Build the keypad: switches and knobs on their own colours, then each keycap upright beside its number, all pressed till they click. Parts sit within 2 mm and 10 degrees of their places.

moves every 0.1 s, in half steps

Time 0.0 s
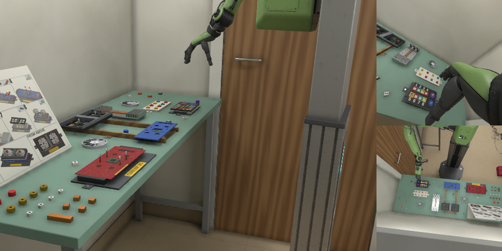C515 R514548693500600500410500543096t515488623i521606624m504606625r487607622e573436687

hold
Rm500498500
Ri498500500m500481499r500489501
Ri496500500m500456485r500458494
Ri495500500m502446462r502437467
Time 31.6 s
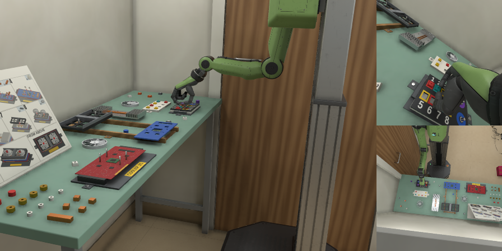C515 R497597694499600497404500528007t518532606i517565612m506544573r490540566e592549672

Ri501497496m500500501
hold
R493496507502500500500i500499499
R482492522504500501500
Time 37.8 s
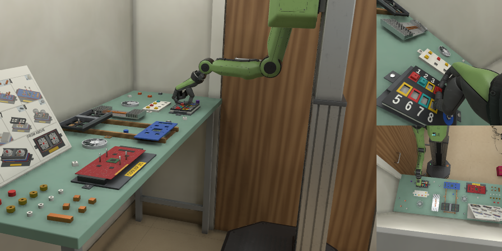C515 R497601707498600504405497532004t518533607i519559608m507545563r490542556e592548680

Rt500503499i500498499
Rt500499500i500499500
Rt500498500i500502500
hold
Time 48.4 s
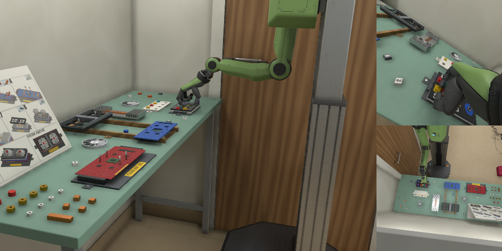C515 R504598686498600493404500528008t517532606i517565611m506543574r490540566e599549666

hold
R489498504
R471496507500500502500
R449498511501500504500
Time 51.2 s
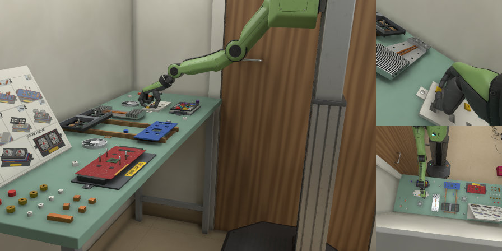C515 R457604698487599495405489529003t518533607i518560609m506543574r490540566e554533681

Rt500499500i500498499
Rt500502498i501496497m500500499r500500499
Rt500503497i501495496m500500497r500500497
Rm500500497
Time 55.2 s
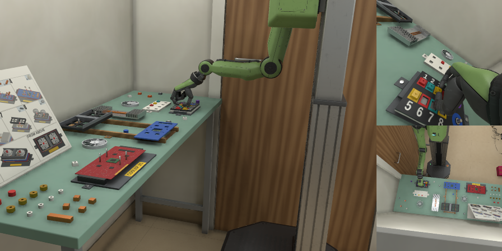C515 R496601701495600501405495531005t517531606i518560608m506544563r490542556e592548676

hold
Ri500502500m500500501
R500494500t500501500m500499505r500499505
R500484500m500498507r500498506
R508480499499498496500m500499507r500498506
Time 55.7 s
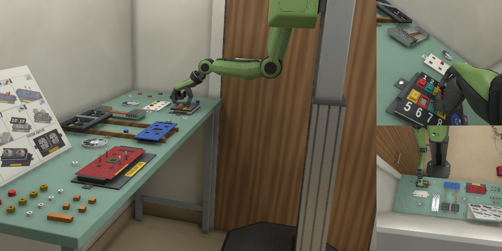C515 R495599701495600501405495531006t517532606i518562608m506543568r490541560e592548676

R519486493501496492500m500500506r500499505
R521496492501494492500m500501504
R511508494
R504516497500500498500r500500501
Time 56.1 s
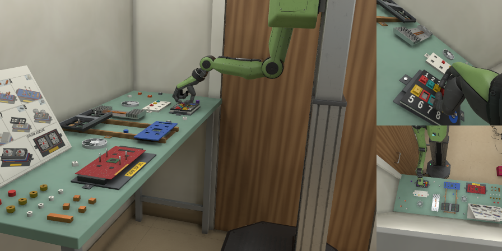C515 R499598700500600501404499528006t517532606i518563608m506543574r490540565e594549676

R500520500
R502522500
R504526499i499501502
R506524499
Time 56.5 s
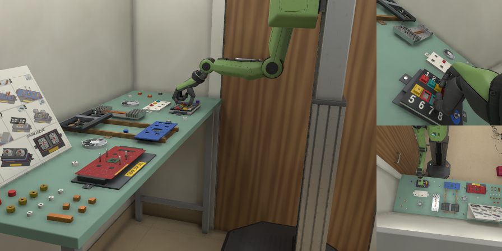C515 R498600700499600501404498529005t517532606i519560605m506544574r490540566e593548676

Ri499503504
R508516499i498503505
R508506499i498504506
R506494499i498504506
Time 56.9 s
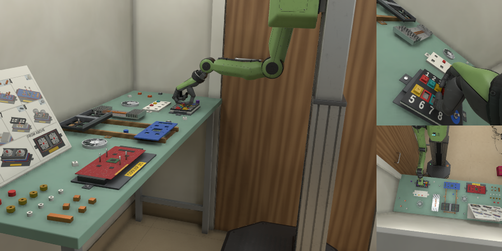C515 R499599700499600501404499529005t517532606i518561607m506544574r490540566e593549676

R504486499i498504505
R500486502
Ri500500499
R500496500i501498497
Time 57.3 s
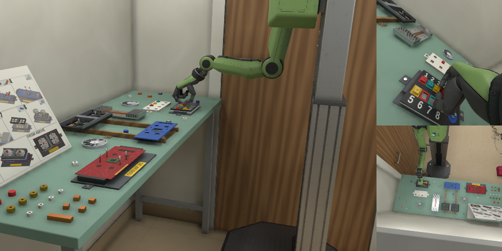C515 R499597700500600501404500529007t517532606i517564610m506544574r490540566e593549676

hold
hold
R480496504
R457494510500500502500i500499500
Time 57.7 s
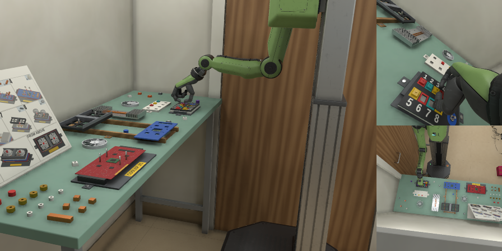C515 R496596701500600501404500528006t517532606i518563608m506544574r490540566e592548676

R431496514501500506500
R416502519501500506500
R408502521501500508500
R406502519501500508500
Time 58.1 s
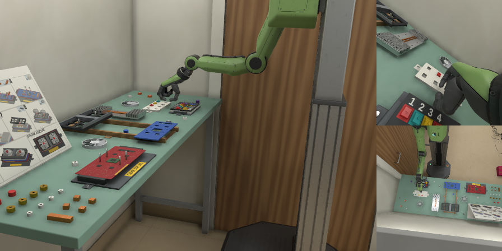C515 R478597705495600501404495528005t517532606i518562608m506544574r490540566e577545680

R408504519501500508500
R415504515501500508500
R439510511501500506500
R467514506501500504500
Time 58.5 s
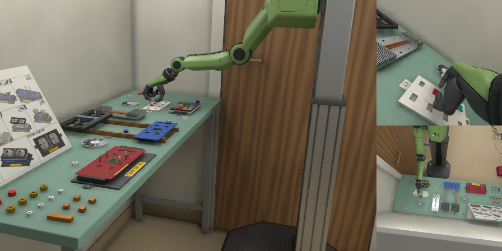C515 R461599708491600502404491528005t517532606i518562608m506544574r490540566e560536684

R488510502
hold
hold
hold
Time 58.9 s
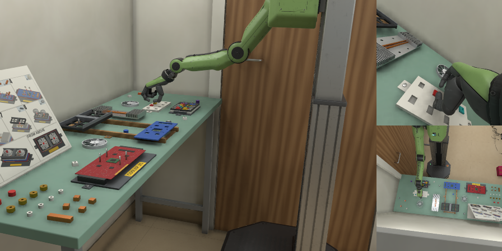C515 R461599708490599502405490528005t517532606i518562608m506544574r490540566e558535684

R500510500
R500518500
R500520502
R500516502
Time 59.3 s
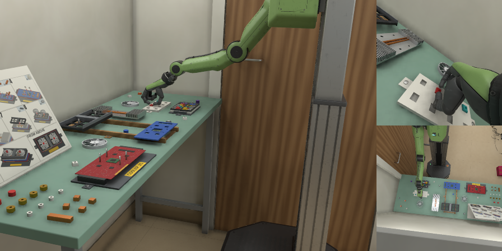C515 R461602708490599502405490528005t517532606i518562608m506544574r490540566e556534685

R500510500
R500506500
hold
hold
Rt500503501i500496500
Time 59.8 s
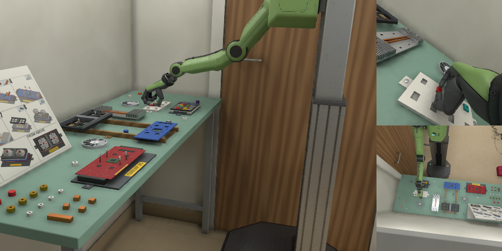C515 R461604708490599502405490528005t517532606i518562608m506544574r490540566e556533685

Rt500504501i500495500
Rt500504500i500495500
Rt500500499i500498498
Rt501502498i501496497m500500498r500501498
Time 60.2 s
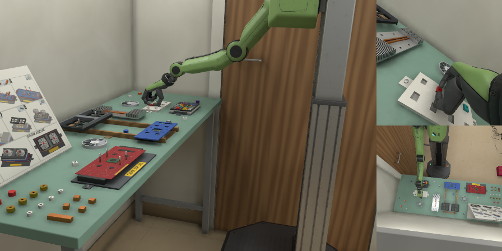C515 R461604708490599502405490528003t517534606i518560609m506544574r490540566e556533685

Rt501504497i501495496m500500497r500500497
Ri501494497m500500497r500500497
Rm500500497r500500497
Rm500500497r500500497
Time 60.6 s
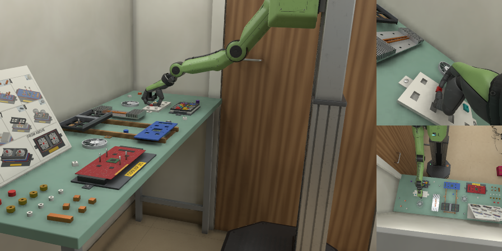C515 R461604708490599502405490528003t518533606i518560608m506544570r490540562e556533685

hold
Rm500500497r500500497
hold
R500498500m500500497r500501497
R500494500
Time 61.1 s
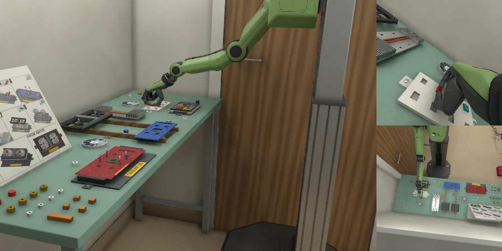C515 R461604708490599502405490528003t518533606i518560608m506544566r490541558e556533685

R500484500m500500497r500501499
R504478497
R519478491m500501498r499502499
R540484483498500502500
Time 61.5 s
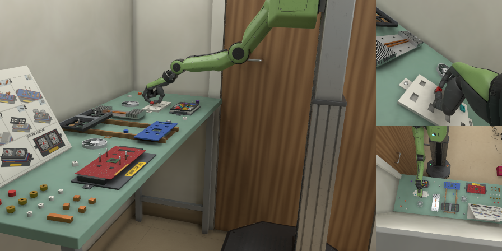C515 R462600707490599502405490528003t518533606i518560608m506544563r490542556e560536684

R564488472
R585492464
R597494462498500502500
R599494464
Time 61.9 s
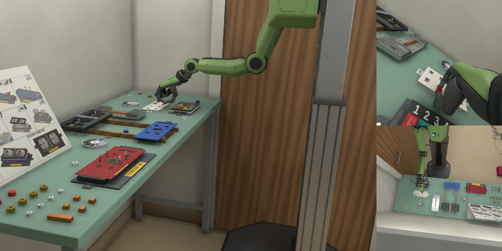C515 R477598702489599501405489528004t518533606i518560608m506545562r489543556e580546677

R598492466
R594494467498500500500
R575502474
R550512483
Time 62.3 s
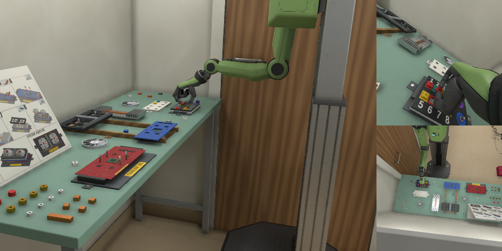C515 R499597694487599500405488529004t518533606i518560608m506545562r489543556e600549670

R523510492500500500500
R504504497
hold
hold
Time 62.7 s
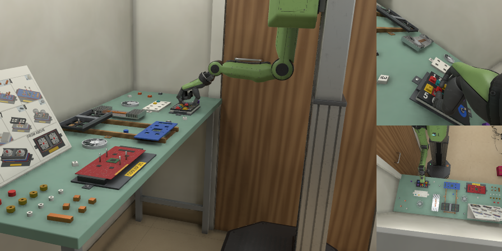C515 R502598693487599500405488528004t518533606i518560608m506545562r489543556e603549669

R500506500502498500500
R500512500504496499500
R500510500
R500508500
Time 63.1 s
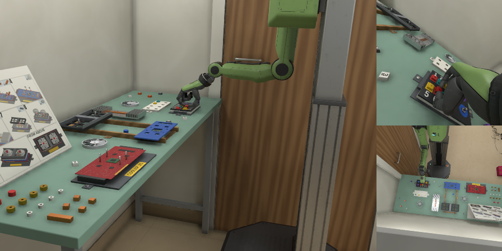C515 R502600693488599502404488527004t518533606i518560608m506545562r489543556e602549669

R500506500
R500504500
R500504500
hold
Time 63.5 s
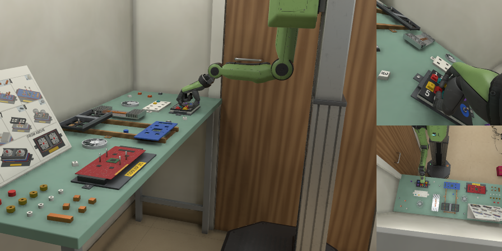C515 R502601693487599502404487527004t518533606i518560608m506545562r489543556e602549669

hold
Rt500502499i501497499
Rt500499500i500499500
R500496500t500498500i500502500
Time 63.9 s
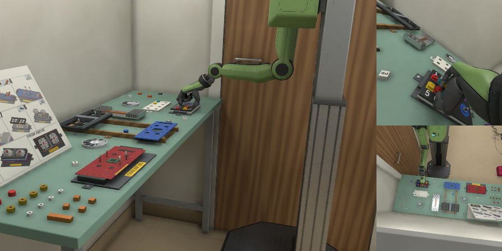C515 R502601693487599502404487527004t518533606i518560608m506545562r489543556e602549669

R500486500
R506480499497500492500t500499500
R515484495493502481500t500501500m500499505r500498504
R515494495490502479500t500501500m500499506r500499505
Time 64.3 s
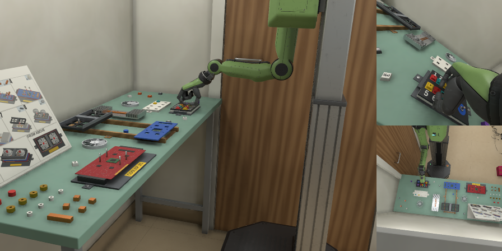C515 R504598692494600499404495527006t518532606i518562608m506544564r489542557e602549669

R508506497m500501507r501499505
R502516500m500500506r501499505
R502520500500500500500m500500505r500499505
R504524499m500499503
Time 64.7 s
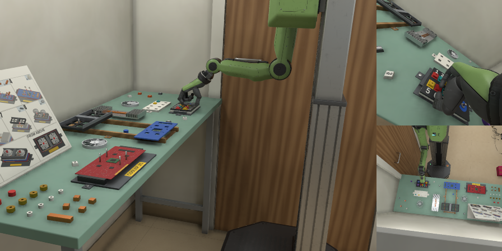C515 R505599692498600497404499528005t518532606i518561606m506544571r490541563e600549670

R504526499i499502502
R506526497i499502503
R508524497i499503505
R508516497i499504506
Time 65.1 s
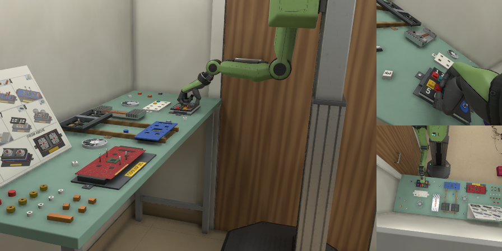C515 R504600692497600497404498529004t518532606i519559603m506543573r490541565e600549670

R508506497i498505507
R508496499i498506507
R504488499i498505506
R502488500
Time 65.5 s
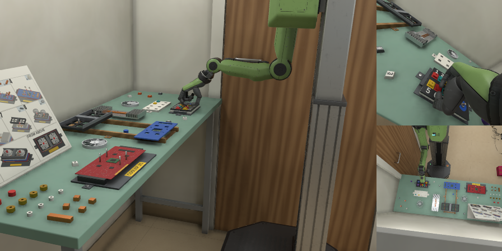C515 R505599692498600497404499528005t518532606i518562609m506543573r490541565e601549670

hold
R500496500i501498497
R500498500i501497496m500500501
hold
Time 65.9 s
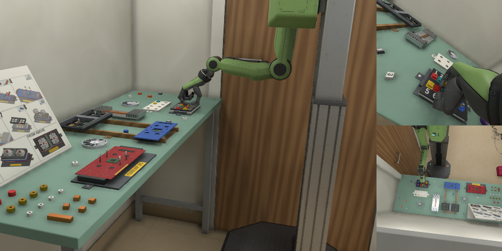C515 R505597692499600497404500528006t518532606i518563609m506543574r490541565e601549670

R489500508
R471498519504498501500
R451498533506498501500
R434504549509498503500
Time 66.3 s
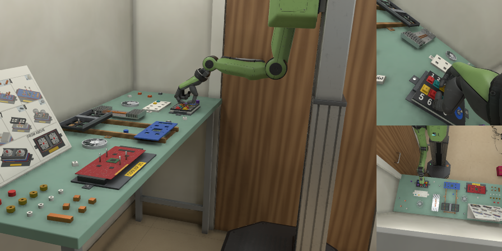C515 R500597696499600499404499527005t518532606i518562608m506543574r490541565e595549673

R423506560511498502500
R424506564511498502500
R427502568511500504500
R430500572511500504500
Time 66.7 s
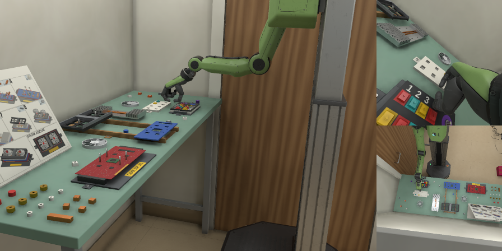C515 R483598710497600507404495526005t518532606i518562608m506543574r490541565e579545683

R432498573511500504500
R437496576511502504500
R449500568509502503500
R466506551507502503500
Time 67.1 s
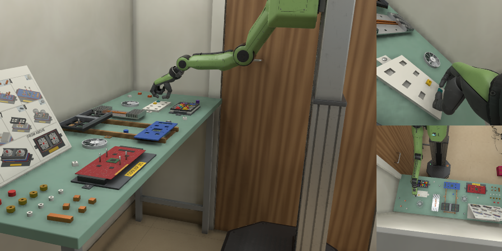C515 R469598726495599515404491527005t518532606i518562608m506543574r490541565e563536692

R483508528
R496504511
hold
hold
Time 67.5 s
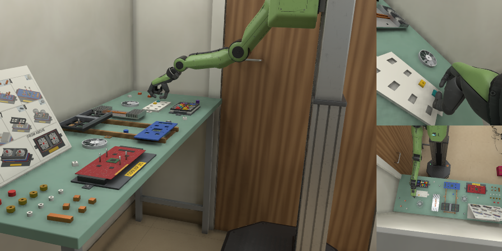C515 R467599730494599516404490527005t518532606i518562608m506543574r490541565e560534694

hold
R500510500
R500520500
R500520500
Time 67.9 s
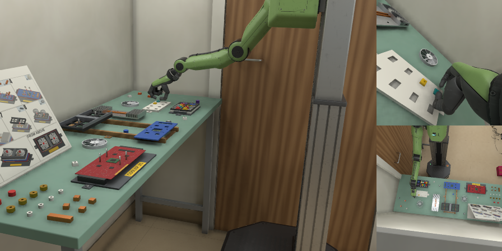C515 R467601730494599516404490527005t518532606i518562608m506543574r490541565e559533694

R500516502
R502512500
R502506500
hold
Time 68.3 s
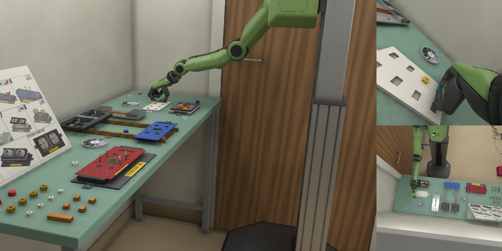C515 R467604730494598516404490527005t518533606i518562608m506543574r490541565e558532694

Rt500499501
Rt500502501i501496500
Rt500503501i501495500
Ri500495500
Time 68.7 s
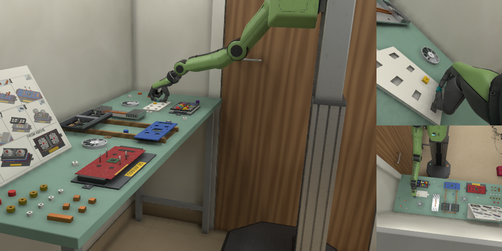C515 R467604730494598516404490527003t517534607i518560609m506543574r490541565e558533694

R500504500t500500499i500499499
Rt500502498i500496497m500500498r500500499
Rt501504498i501495497m500500497r500500497
Rm500500497
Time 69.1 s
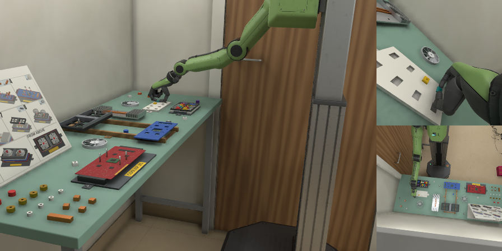C515 R467604730494599516404490527003t517533606i518560608m507543572r490541563e558532694

Rm500500497r500500497
Rm500500497r500500497
Rm500500497
Rm500500497r500501497
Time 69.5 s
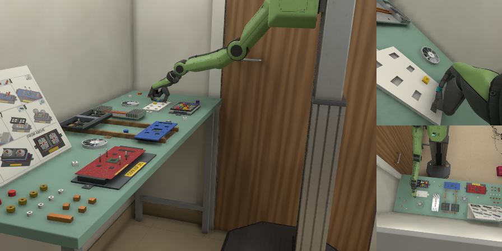C515 R467604730494599516404490527003t517533606i518560608m507543568r490541560e558532694

hold
R500500500m500500497r500501497
R500494500
R500486500
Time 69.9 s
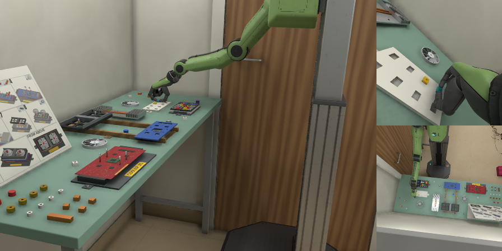C515 R467603730494599516404490527003t518533606i518559608m507543565r490542557e558533694

R504480499m500501498r500501499
R512480488
R524482473498498500500
R542490454496498503500
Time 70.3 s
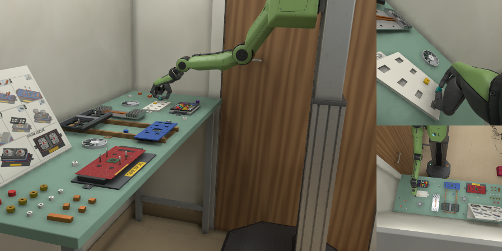C515 R471599726494599515404490526004t518533606i518559608m507544563r490543556e564537692

R558496439494498503500
R566498435492498503500
R568496437492500503500
R571494441492500501500
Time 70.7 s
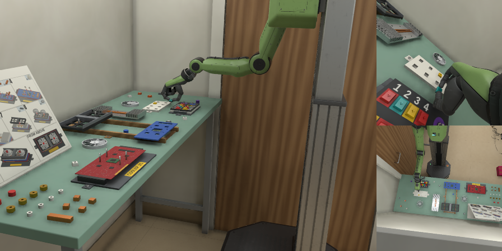C515 R485598712491599510404488526004t518533606i518559608m507544563r490543556e581545684

R571494443492500501500
R572494446492500503500
R570494451492502503500
R554502462
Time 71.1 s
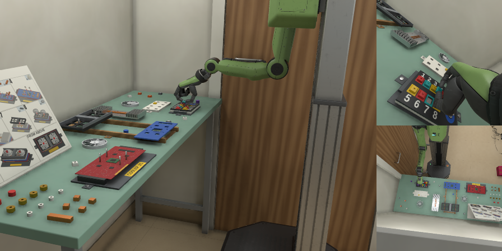C515 R499597702489599506405488528004t518533606i518559608m507544563r490543556e599549676

R536512473496500501500
R516510487
hold
R500502500
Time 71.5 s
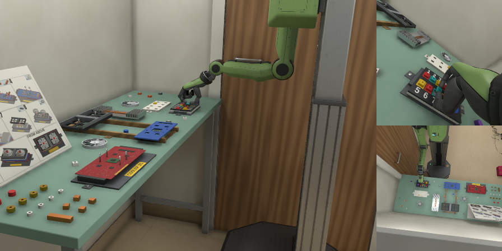C515 R504598698488599504405488528004t518533606i518559608m507544563r490543556e604549673

hold
hold
R498506500
R498512502498502500500
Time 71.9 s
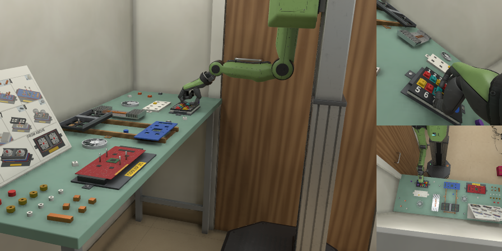C515 R504599698488599504405488528004t518533606i518559608m507544563r490543556e604549673

R500510502
R502506502
R502506500
R500506500
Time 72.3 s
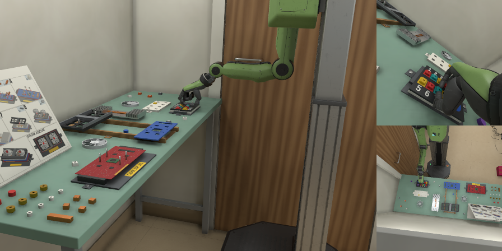C515 R504601699488599504405488529004t518533606i518560608m507544563r490543556e604549673

hold
hold
Rt500504498i501497498
Rt500501499i500499499
